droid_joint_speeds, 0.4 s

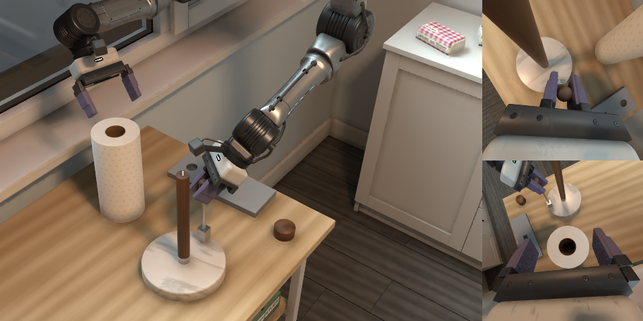R joints -13 -2 -1 110 41 -83 107, 346 -101 1081, 20 68 -71, 96 -29 0, 94. L joints -17 -1 -5 92 28 -45 129, 348 127 951, 50 -41 -77, -64 -77 0, 19. Torso joints 706. Base. Camera 1149 695 1843, -66 -40 -63, -54 84 5

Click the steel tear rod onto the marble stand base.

[0.00, 0.00, 0.00, 0.00, 0.00, 0.00, 0.00, 0.00, 0.01, 0.00, 0.00, -0.05, 0.02, 0.03, -0.02, 0.90, 0.000, 0.000, 0.000, 0.000]
